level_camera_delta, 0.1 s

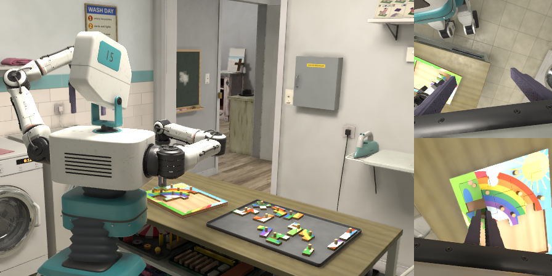R -187 619 1864, 0 100 -1, 96 0 28, 10. L -494 291 1818, 0 100 0, -97 0 26, 128. Base. Camera 697, 0 21 98, 100 -2 0

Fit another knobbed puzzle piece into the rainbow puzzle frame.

R488512510501505500491 L500500500500500500500 B500500500
